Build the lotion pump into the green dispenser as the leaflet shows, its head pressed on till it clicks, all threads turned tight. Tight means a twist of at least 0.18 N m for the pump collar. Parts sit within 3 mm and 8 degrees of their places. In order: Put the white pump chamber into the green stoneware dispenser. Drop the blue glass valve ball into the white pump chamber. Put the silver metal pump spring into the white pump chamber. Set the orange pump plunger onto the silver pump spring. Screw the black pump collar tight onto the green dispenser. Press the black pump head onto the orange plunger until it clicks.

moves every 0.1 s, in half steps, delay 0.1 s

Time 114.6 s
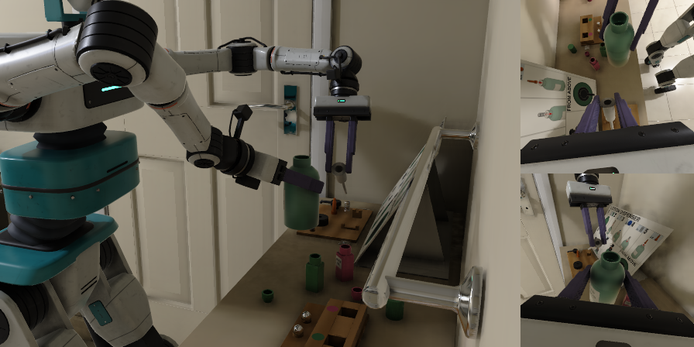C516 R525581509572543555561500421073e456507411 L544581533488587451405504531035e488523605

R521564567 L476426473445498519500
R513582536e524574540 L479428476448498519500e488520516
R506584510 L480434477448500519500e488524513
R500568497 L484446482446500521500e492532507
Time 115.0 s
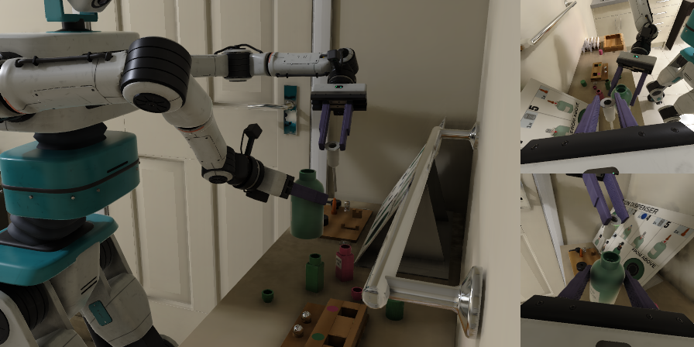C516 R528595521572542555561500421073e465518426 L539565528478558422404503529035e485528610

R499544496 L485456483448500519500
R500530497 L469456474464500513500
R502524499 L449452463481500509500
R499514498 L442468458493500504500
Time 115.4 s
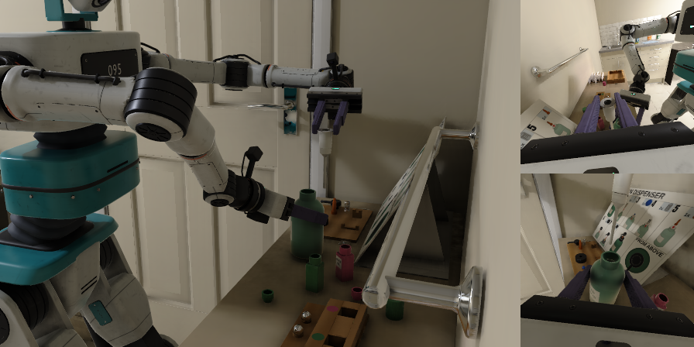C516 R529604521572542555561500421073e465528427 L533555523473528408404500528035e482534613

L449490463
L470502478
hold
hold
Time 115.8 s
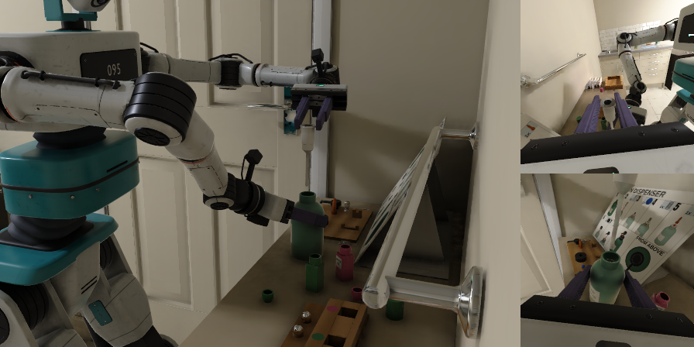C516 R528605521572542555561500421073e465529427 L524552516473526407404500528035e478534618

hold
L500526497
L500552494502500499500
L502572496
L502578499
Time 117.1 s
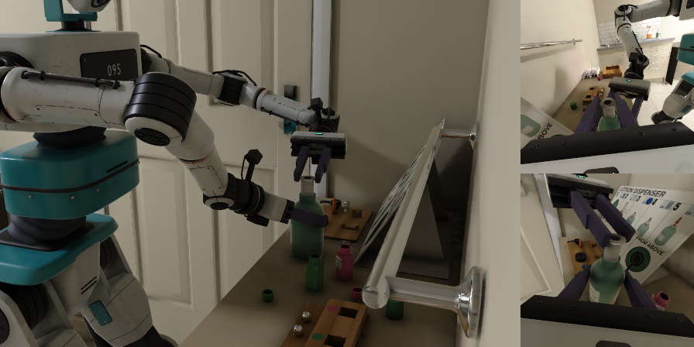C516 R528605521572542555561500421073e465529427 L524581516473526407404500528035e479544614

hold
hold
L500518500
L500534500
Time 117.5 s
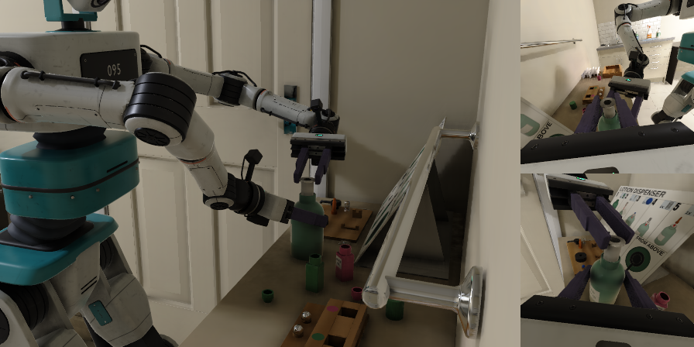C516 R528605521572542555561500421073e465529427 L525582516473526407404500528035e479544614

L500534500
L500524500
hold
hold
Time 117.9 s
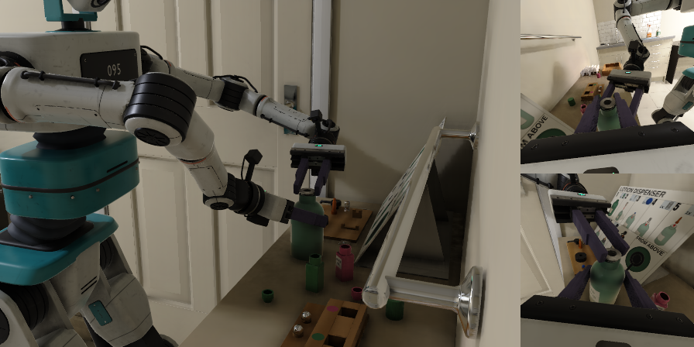C516 R528605521572542555561500421073e465529427 L524588516473526407404500528035e480547612

hold
L500504500500500500511
hold
hold
hold
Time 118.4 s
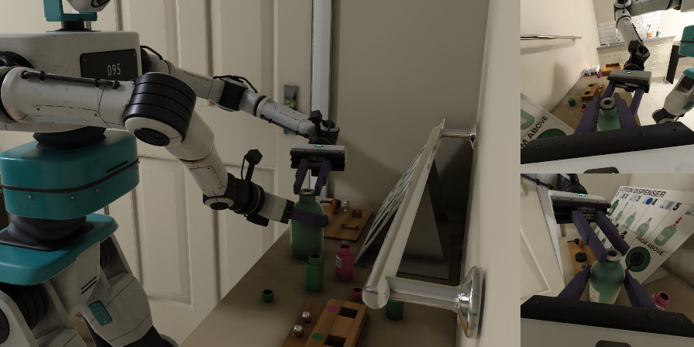C516 R528605521572542555561500421073e465529427 L524589516473526407404501528043e479548612

hold
hold
L501472502
L502450506504500499500
L505456527520500496500
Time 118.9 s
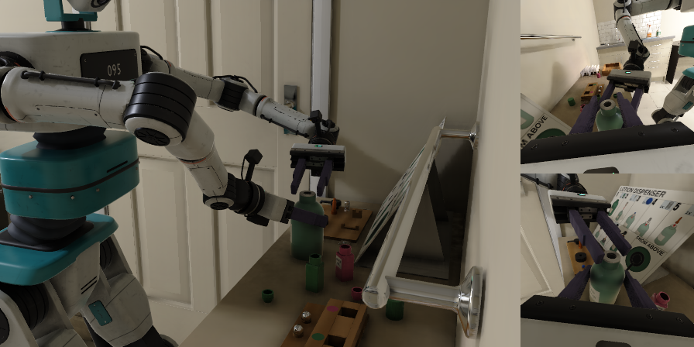C516 R528605521572542555561500421073e465529427 L524587516473526407404500528046e479547612

L508480549535500491500
L513508563545500487500
L513534566549502486500
L512548556552502486500e500460506
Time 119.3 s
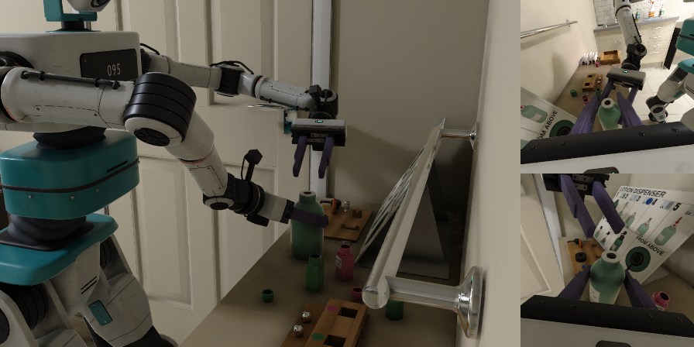C516 R528605521572542555561500421073e465529427 L526582525476548416404500528046e478537618

L510556547552500486500e509464498
L510562545553500485500
L511564546553500485500
L512556540551500485500
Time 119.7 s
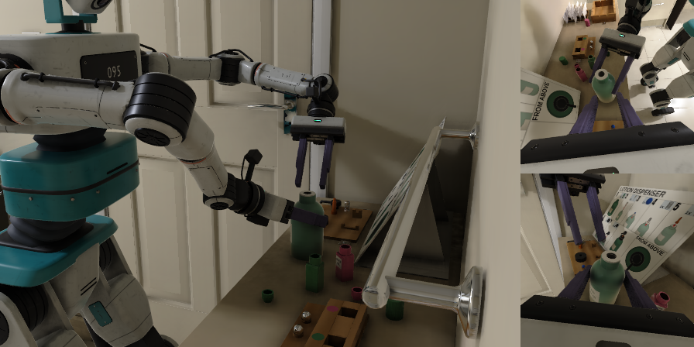C516 R528605521572542555561500421073e465529427 L529594536483579441404500528046e479530618

L509550537551500485500
L508558536553500485500
L509570535552500486500
L507566526542500487500
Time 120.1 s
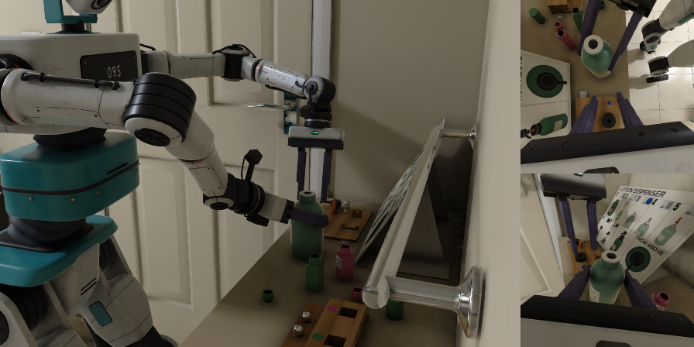C516 R528605521572542555561500421073e465530427 L531606545493597476404500528046e483527613

L503550516532500491500
L502528509517500495500
hold
hold
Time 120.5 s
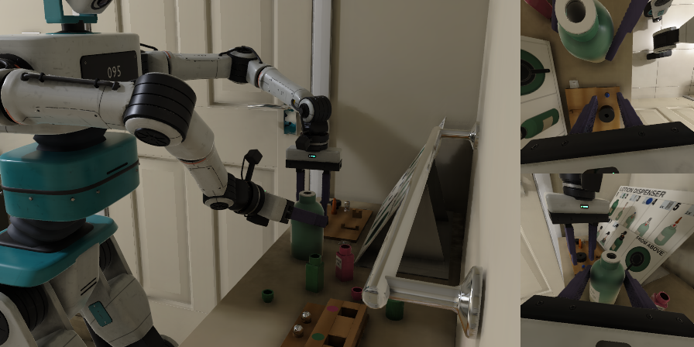C516 R528605521572542555561500421073e465529427 L532617549500600500404500528046e488528606

hold
hold
L500518497500500500482
L500534497
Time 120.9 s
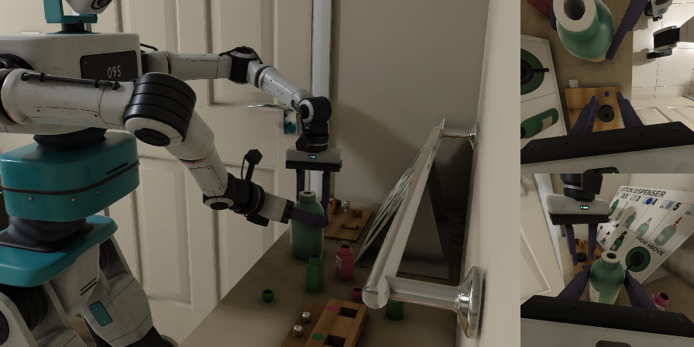C516 R528605521572542555561500421073e465529427 L532617549500600500404500528046e488528606

L500536497
L500526500
L500512500
L500504500
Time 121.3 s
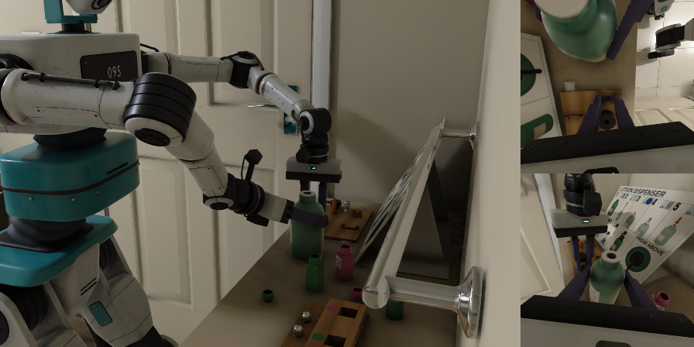C516 R528605521572542555561500421073e465529427 L532624549500600500404500528028e489531604

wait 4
L500500500500500500472
hold
hold
hold
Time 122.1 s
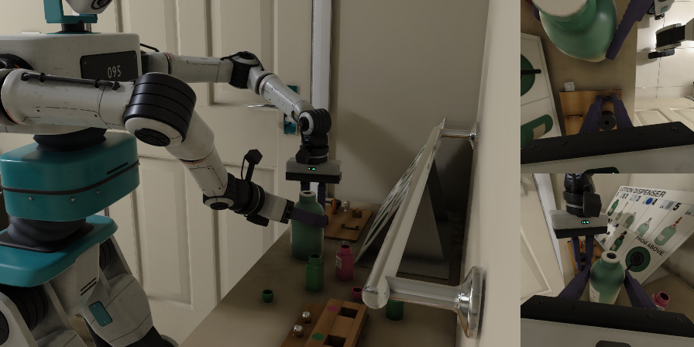C516 R528605521572542555561500421073e465529427 L532624549500600500404500528014e489531604

hold
hold
L500486500
L500460500
L500424494
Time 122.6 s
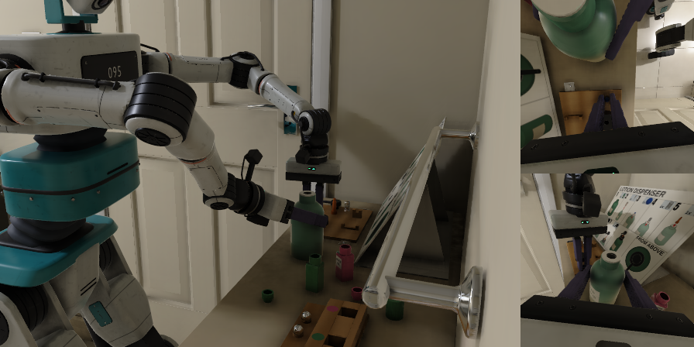C516 R528605521572542555561500421073e465529427 L532624549500600500404500528014e488531605

L500380484500502497500
L492394473502504499500
L490408455501506502500
L488414444501508502500e516460467
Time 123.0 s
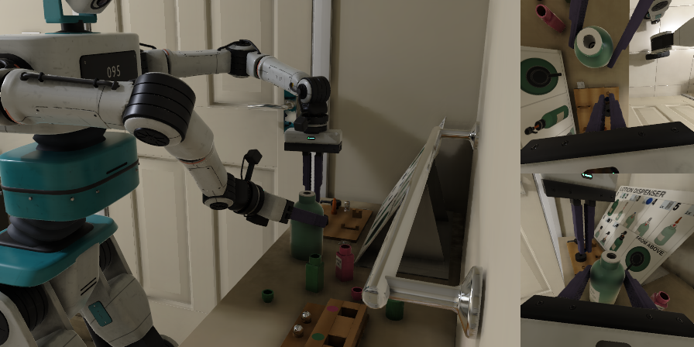C516 R528605521572542555561500421073e465529427 L531603544501600500404501530010e488524606

L487416440501508502500e517458461
L486434430498508501500e518466454
L483464417498508501500
L484488421500506500500
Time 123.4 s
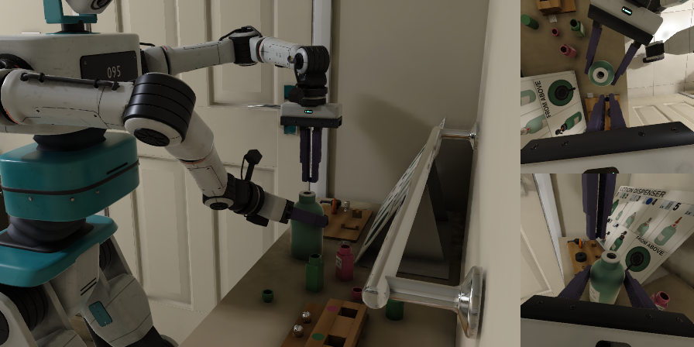C516 R528605521572542555561500421073e465530427 L528587530500600500407500536010e491516597

L488504441
L494514466498502501500
L498520483
L500518494
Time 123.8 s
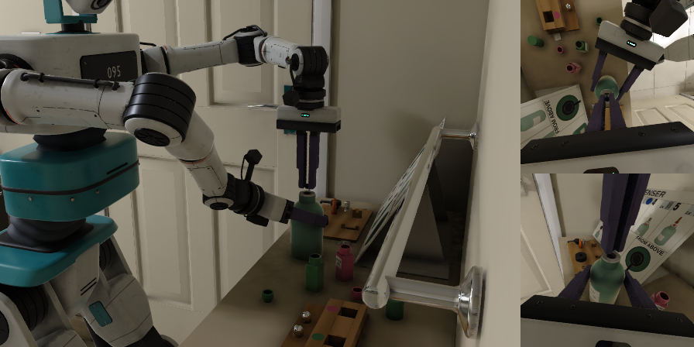C516 R528605521572542555561500421073e465529427 L525588518499600500407499538010e495515587

L500510497
hold
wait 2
L501500502500500500511
hold
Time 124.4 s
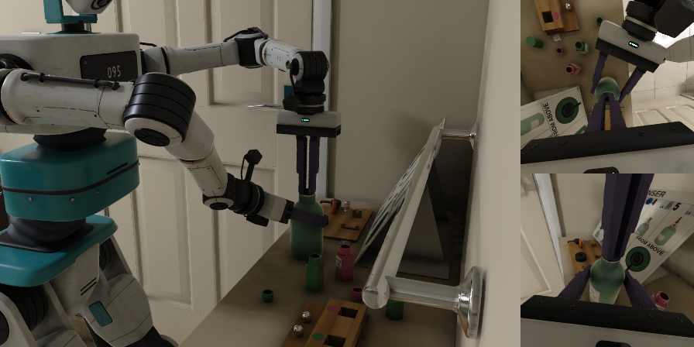C516 R528605521572542555561500421073e465529427 L525590518500600500407500538010e496516587

hold
hold
hold
hold
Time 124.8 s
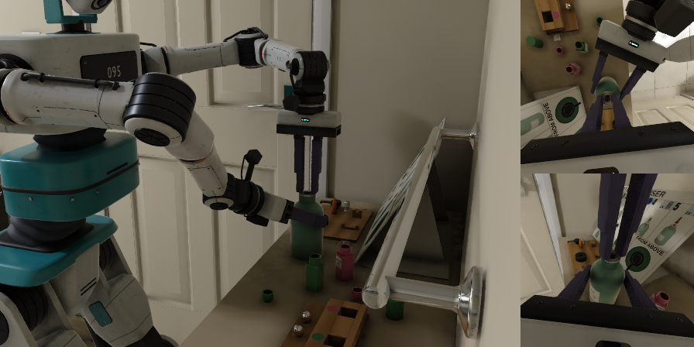C516 R528605521572542555561500421073e465529427 L525590518500600500407500538021e496516587

L506484510500492500505
L514468525500482500500
L528476553500476500500
L538494576500472500500
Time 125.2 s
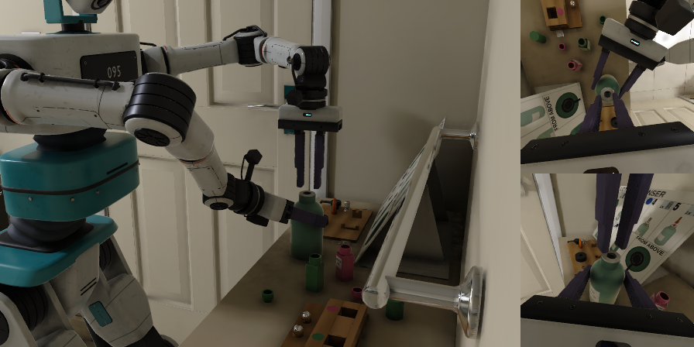C516 R528605521572542555561500421073e465529427 L527586520500600500405500532026e495515588

L543510588500468500500
L545516588500466500500
L544522586500464500500
L544526586502464499500
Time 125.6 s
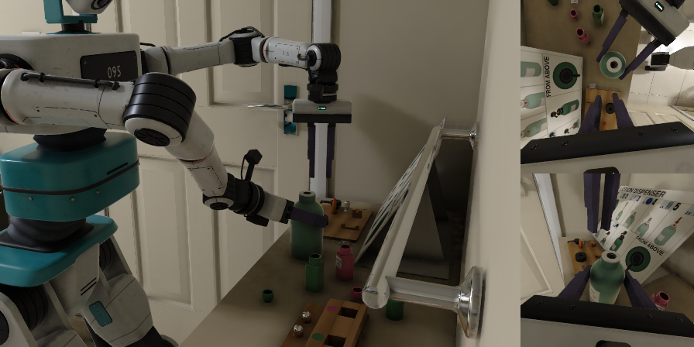C516 R528605521572542555561500421073e465529427 L536587538500600499400500509026e491517599

L544530586502466499500e487506525
L544530584500466500500
L544528584500466500500
L543528585502468499500
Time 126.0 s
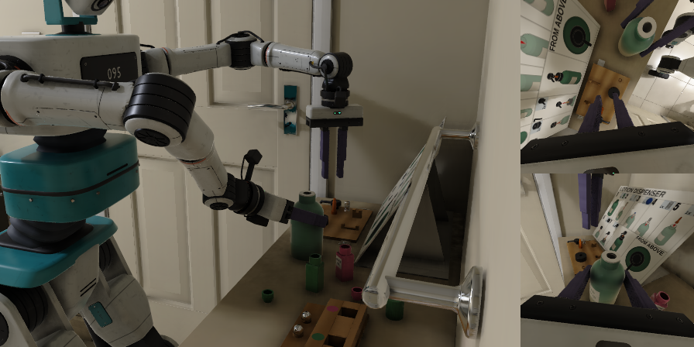C516 R528605521572542555561500421073e465530427 L545593557500600499402500482026e488519605

L544528586502468499500
L544530584502466499500
L538542573502464499500
L532550560502464499500
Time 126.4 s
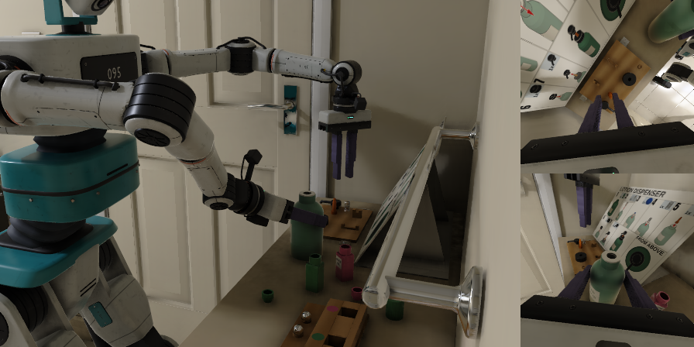C516 R528605521572542555561500421073e465530427 L555599576500600500409500458026e487523607

L520554535502472499500
L509550513502482499500
L503530503
hold
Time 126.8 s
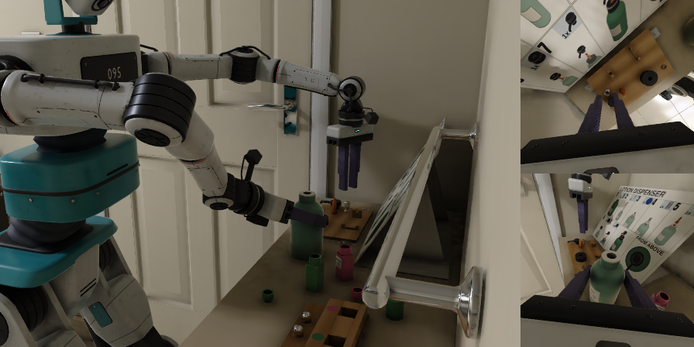C516 R528605521572542555561500421073e465530427 L559610584500600500420500439026e489528604

L502500499500500500500
hold
hold
L499516498e499500498
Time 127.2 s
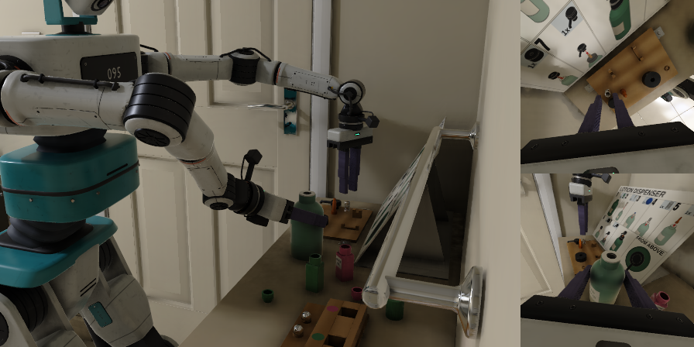C516 R528605521572542555561500421073e465530427 L560611584500600500421500439026e489529604

L499532498e499506496
L500538500
L500536500
L500526500
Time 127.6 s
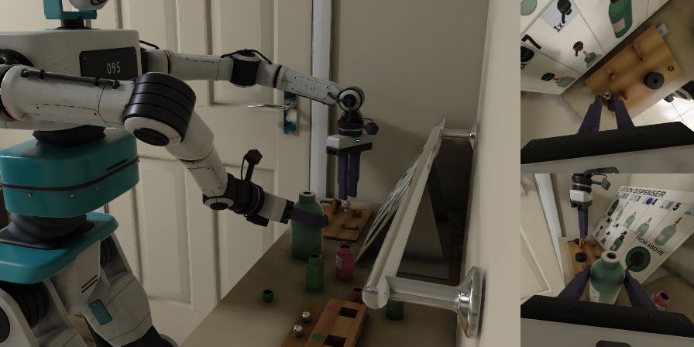C516 R528605521572542555561500421073e465529427 L559617584500600500421500439026e489530603

L500518500
L500510500
hold
hold
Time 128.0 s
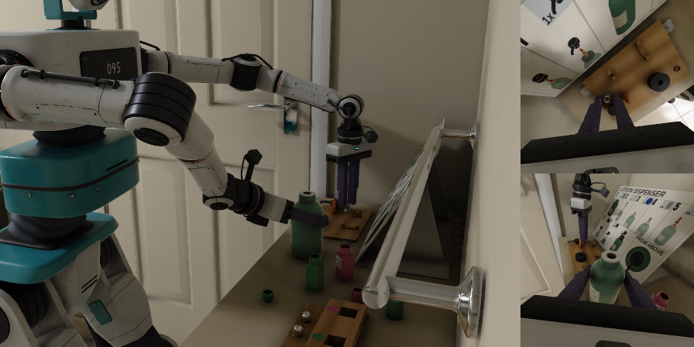C516 R528605521572542555561500421073e465529427 L559621584500600500421500439026e489532602

hold
L500500500500500500474
hold
hold
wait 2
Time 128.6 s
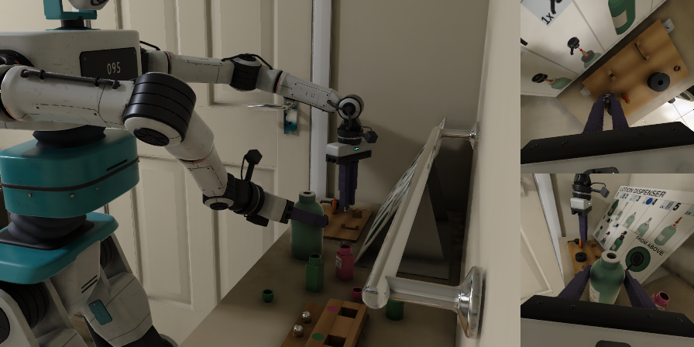C516 R528605521572542555561500421073e465529427 L559621584500600500421500439015e489532602

hold
L502486499
L502462499498500501500
L496438493
L490422482497500503500
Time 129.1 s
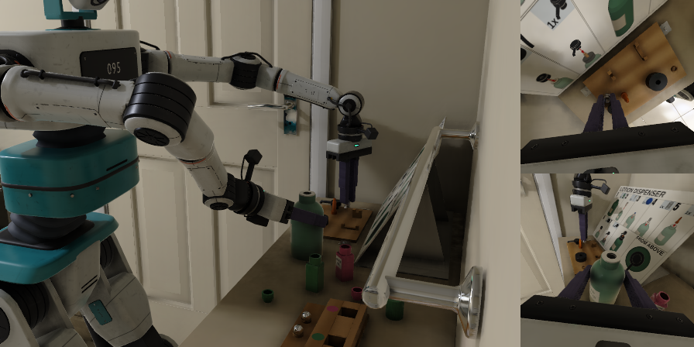C516 R528605521572542555561500421073e465529427 L559617584500600500421500439015e489531603

L478424460497500505500
L469440434497500505500
L461454420497500505500
L457460415497500505500
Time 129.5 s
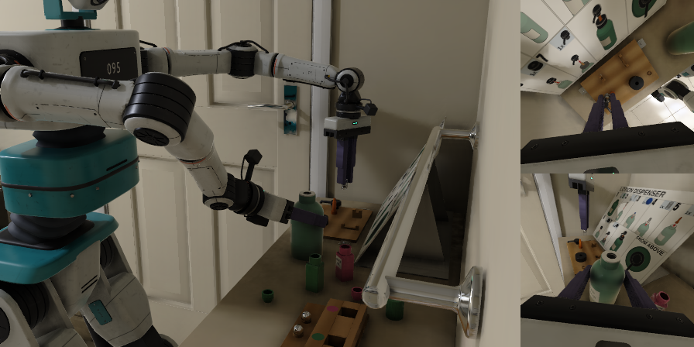C516 R528605521572542555561500421073e465529427 L555602575498600498421497439015e488524606

L456460414497500505500e506478489
L457460415497500505500e508472482
L459460417497500505500e508476479
L457460415497500505500
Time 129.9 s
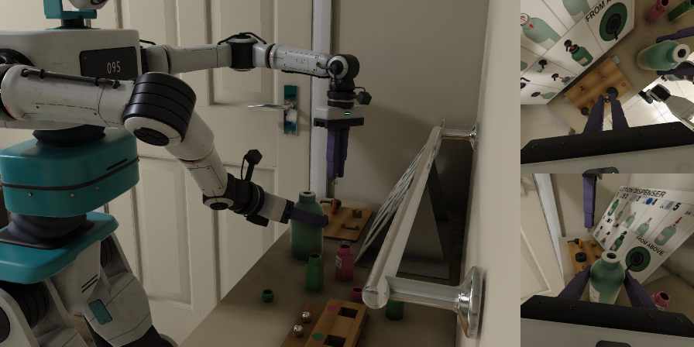C516 R528605521572542555561500421073e465529427 L545593557495600496421493439015e489519604

L459460414495500504500
L457466412495500504500
L456476411497500505500
L455488409497500505500
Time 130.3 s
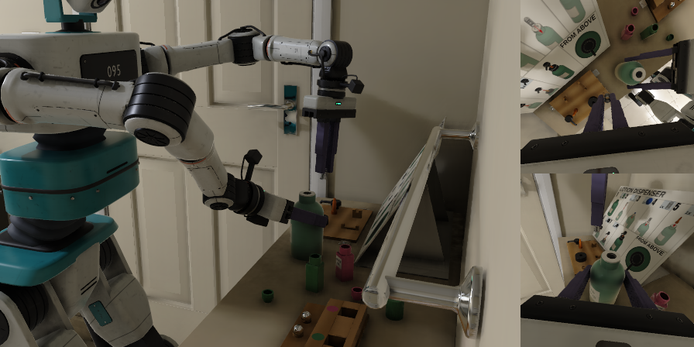C516 R528605521572542555561500421073e465529427 L536584538492599494422490439015e491515598

L460498418
L467504436497500503500
L480506459
L493504483
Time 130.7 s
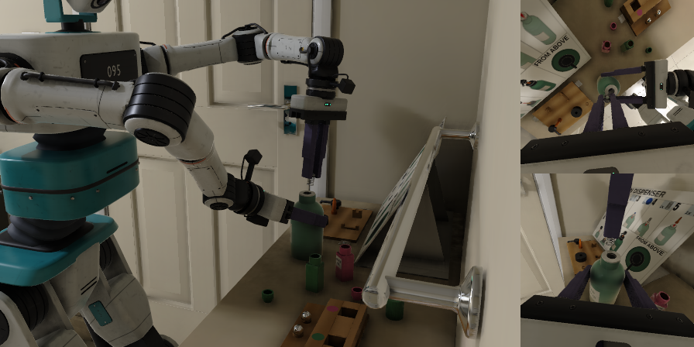C516 R528605521572542555561500421073e465529427 L527583521489599492422487439015e494514590

hold
hold
hold
L500510500
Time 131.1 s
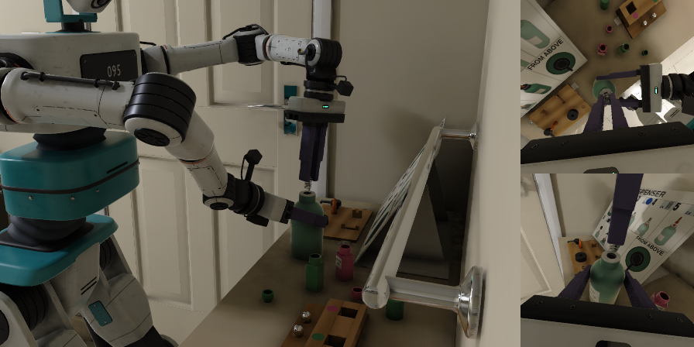C516 R528605521572542555561500421073e465529427 L526583518489599492422486439015e495515589

L497520500
L498520501
L501512502
L504506502503500497500
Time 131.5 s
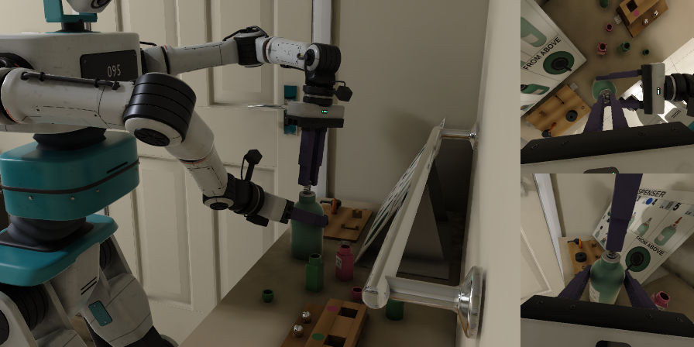C516 R528605521572542555561500421073e465529427 L525586518489599492422486439015e495516589

L504504502505500493500
L502504499509502486500
L497504497514500482500
L497502497511500488500
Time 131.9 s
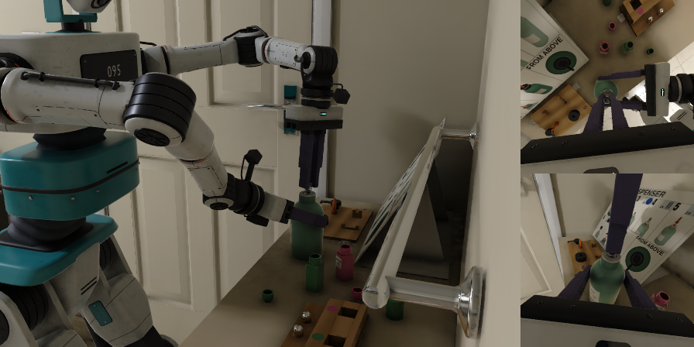C516 R528605521572542555561500421073e465529427 L526587518494600496421493439015e495515588

hold
hold
hold
hold
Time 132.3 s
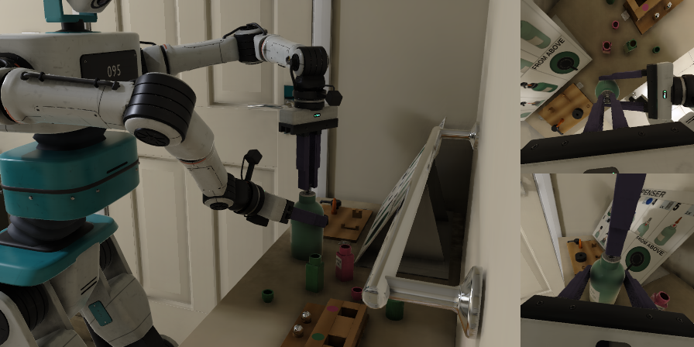C516 R528605521572542555561500421073e465529427 L525587518500600500421500439015e495514587

L500510500500500500511
L500518500
L500514500
L500506500
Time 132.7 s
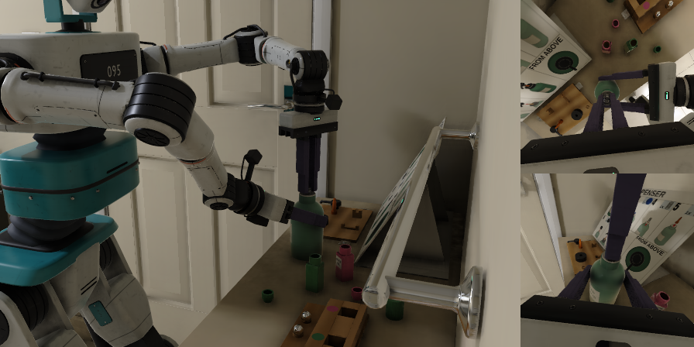C516 R528605521572542555561500421073e465529427 L525590518500600500421500439015e496515586

hold
L500500500
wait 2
L505482512500500500494e495484510
L511466528
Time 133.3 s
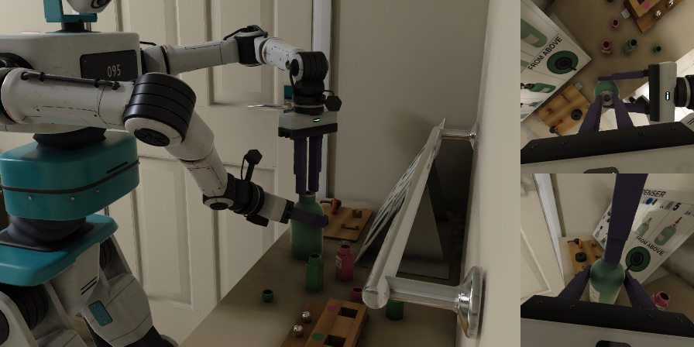C516 R528605521572542555561500421073e465529427 L525590518500600500421500439026e496515587

L522476555
L533496580
L538512592
L537520593
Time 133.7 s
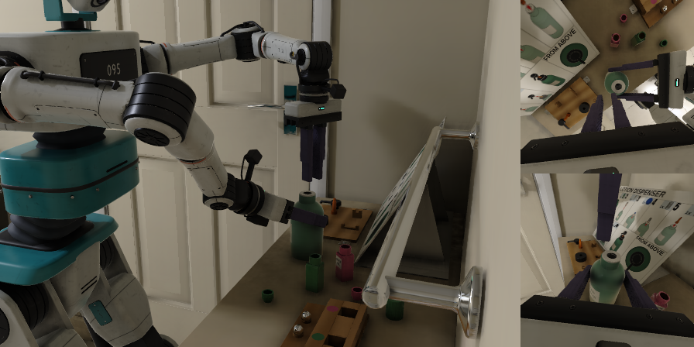C516 R528605521572542555561500421073e465529427 L530585529500600500421500439020e493513594

L535528592
L535532589
L535534589
L537532587
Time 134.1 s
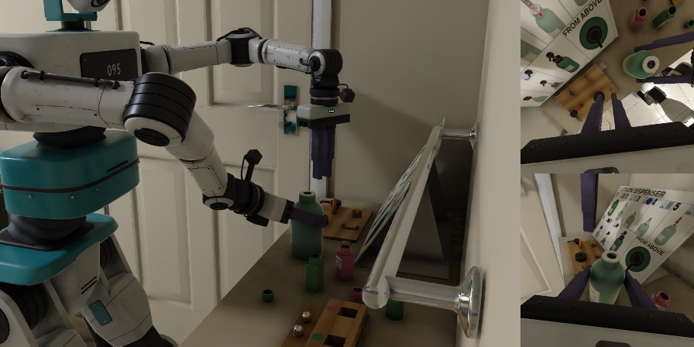C516 R528605521572542555561500421073e465529427 L538591549499600500421500439020e488517605

L535534589e483510526
L536534586
L532544579
L527556567
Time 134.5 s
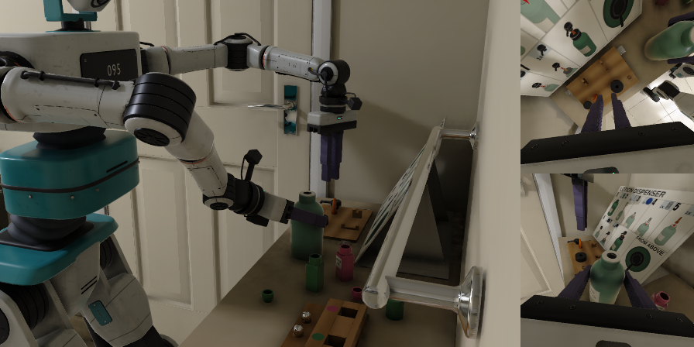C516 R528605521572542555561500421073e465529427 L546598569499600500421499439020e484520610

L517558544
L507550517
L503530503
hold
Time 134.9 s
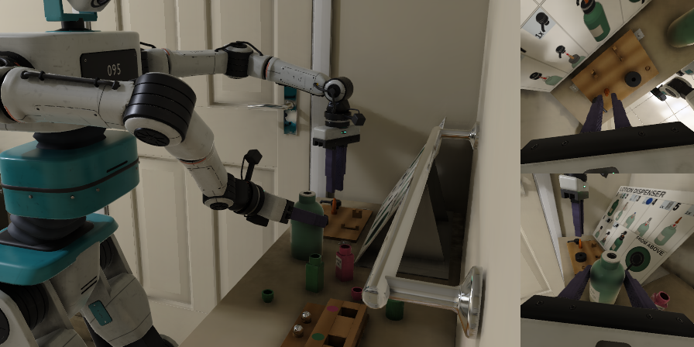C516 R528605521572542555561500421073e465529427 L549610578499600500421499439020e484525611

hold
hold
L500520500
L501538502
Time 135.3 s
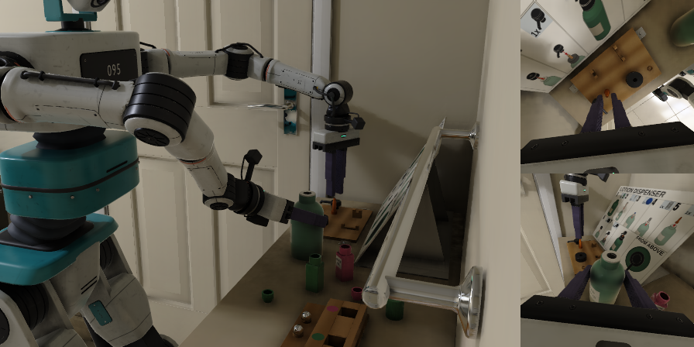C516 R528605521572542555561500421073e465529427 L549611578500600500421500439020e484526611

L500538500
L500526500
L500514500
hold
